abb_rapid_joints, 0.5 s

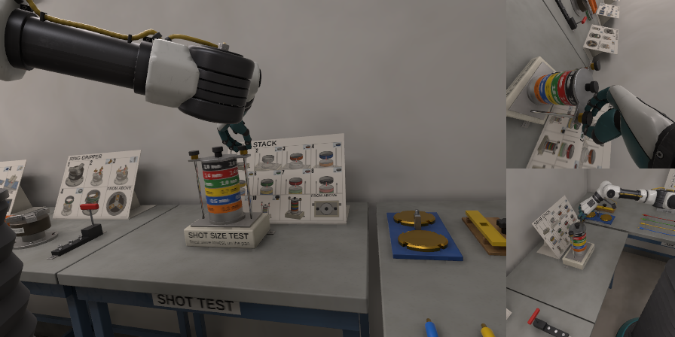R joints 9 71 96 79 -53 -59, 505 -539 279, 43 -35 -83, 64 77 0, 22, tips 13 28 124, 24 66 125, 5 65 124, -10 40 58, -22 40 53. Torso joints 446. Base. Camera -422 -513 367, 98 -5 -17, -7 -99 -11
MoveAbsJ [8.8,70.6,95.9,79.2,-53.1,-58.5], vmax, fine, tool0;
g_MoveTo 22.2;
Set_thumb [13.2,28.0,123.8];
Set_index [23.9,65.6,124.7];
Set_middle [5.4,64.8,124.1];
Set_ring [-9.9,40.5,58.4];
Set_little [-21.6,40.5,53.4];
Set_torso [445.7];
Set_base [0.0,0.0,0.0];

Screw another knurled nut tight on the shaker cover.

MoveAbsJ [17.6,47.4,101.7,24.2,-74.1,-15.9], vmax, fine, tool0;
g_MoveTo 7.2;
Set_thumb [18.1,56.6,113.2];
Set_index [22.3,52.2,120.7];
Set_middle [5.7,54.1,119.6];
Set_ring [-9.8,42.0,56.2];
Set_little [-21.6,41.6,51.4];
Set_base [-0.2,0.1,0.0];
